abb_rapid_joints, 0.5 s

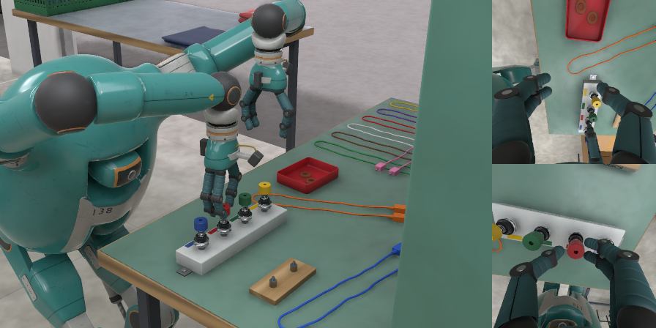R joints 146 42 -92 102 115 -78 161, 433 33 96, 1 0 -100, 26 -96 0, 29, tips 0 -23 145, 12 23 147, -12 23 147. L joints 152 99 -88 131 -57 98 66, 358 258 175, 1 0 -100, 100 2 1, 69, tips 0 44 145, 12 -43 147, -12 -42 147. Torso joints 325. Base. Camera 1192 -771 704, -60 68 -42, 75 66 0
T_ROB_R: MoveAbsJ [145.7,41.7,-92.2,101.9,115.0,-78.4,161.2], vmax, fine, tool0;
T_ROB_R: g_MoveTo 29.3;
T_ROB_R: Set_thumb [0.0,-23.3,145.5];
T_ROB_R: Set_index [11.5,23.5,146.7];
T_ROB_R: Set_middle [-11.5,22.7,146.8];
T_ROB_L: MoveAbsJ [151.6,98.7,-88.2,130.5,-57.4,97.8,65.6], vmax, fine, tool0;
T_ROB_L: g_MoveTo 69.1;
T_ROB_L: Set_thumb [0.0,43.8,145.5];
T_ROB_L: Set_index [11.5,-42.7,146.8];
T_ROB_L: Set_middle [-11.5,-42.3,146.9];
Set_torso [324.6];
Set_base [0.0,0.0,0.0];

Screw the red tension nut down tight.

T_ROB_R: MoveAbsJ [140.4,42.1,-85.5,102.3,111.3,-83.2,106.3], vmax, fine, tool0;
T_ROB_R: g_MoveTo 30.1;
T_ROB_R: Set_thumb [0.0,-23.6,145.5];
T_ROB_R: Set_index [11.5,23.6,146.6];
T_ROB_R: Set_middle [-11.5,23.2,146.7];
T_ROB_L: g_MoveTo 69.4;
T_ROB_L: Set_thumb [0.0,44.1,145.5];
T_ROB_L: Set_index [11.5,-42.7,146.6];
T_ROB_L: Set_middle [-11.5,-42.6,146.9];
Set_base [-0.2,0.1,0.0];
